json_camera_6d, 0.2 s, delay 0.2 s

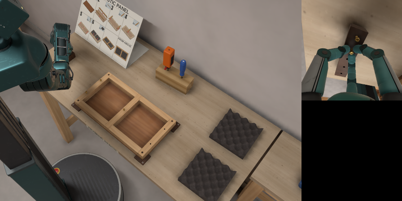R -469 -252 1715, 0 55 84, 63 65 -43, 10, tips 0 -14 152, 11 6 153, -12 7 153. Base. Camera 1351, 0 -55 -84
{"arm": {"position": [-0.469, -0.252, 1.715], "rotation": [0.779, -0.525, 0.343, 0.627, 0.652, -0.427], "gripper": 0.010, "thumb": [0.000, -0.014, 0.152], "index": [0.011, 0.006, 0.153], "middle": [-0.012, 0.007, 0.153]}, "base": [0.000, 0.000, 0.000]}

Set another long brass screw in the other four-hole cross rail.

{"arm": {"position": [-0.469, -0.252, 1.715], "rotation": [0.779, -0.525, 0.343, 0.627, 0.652, -0.427], "gripper": 0.000, "thumb": [0.000, -0.008, 0.151], "index": [0.004, 0.002, 0.150], "middle": [-0.005, 0.003, 0.150]}, "base": [0.000, 0.000, 0.000]}
